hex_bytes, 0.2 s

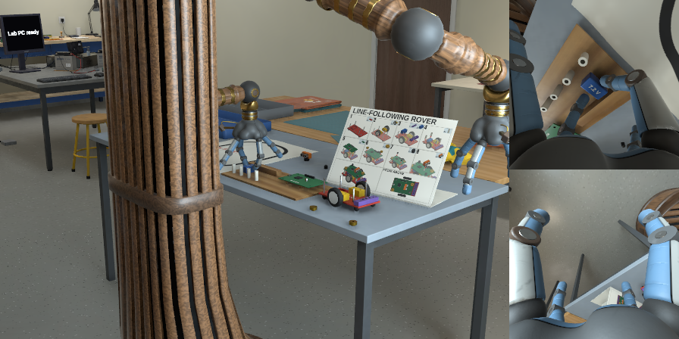R 627 500 1664, 0 100 0, -64 0 77, 195, tips 0 -110 179, 109 0 179, 0 109 179, -109 0 179. L -22 650 2399, 0 100 0, -59 0 81, 37, tips 0 29 177, 143 0 160, 0 -28 177, -144 0 159. Base. Camera 1467, 0 27 96, 100 1 0

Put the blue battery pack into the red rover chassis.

80080080080080080000080080080080080080080080080080080080080780683D800800800C758008008008008008008007F3804800800800800800800
